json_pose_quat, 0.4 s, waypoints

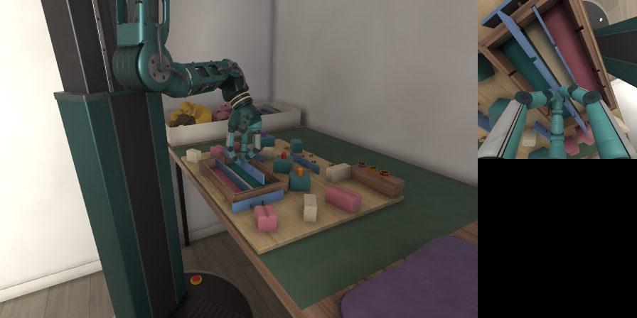R 157 175 79, -6 -3 -100, -99 12 5, 0, tips 0 -6 150, 10 6 152, -6 3 151. Base. Camera 488 -470 374, -44 82 -37, 89 46 -2
{"arm": {"position": [0.157, 0.175, 0.079], "rotation": [0.031, 0.664, -0.747, -0.009], "gripper": 0.000, "thumb": [0.000, -0.006, 0.150], "index": [0.010, 0.006, 0.152], "middle": [-0.006, 0.003, 0.151]}, "base": [0.000, 0.000, 0.000]}

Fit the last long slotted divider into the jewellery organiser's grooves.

{"arm": {"position": [0.156, 0.176, 0.074], "gripper": 0.021, "thumb": [0.000, 0.012, 0.138], "index": [-0.019, -0.010, 0.130], "middle": [0.020, -0.011, 0.130]}}
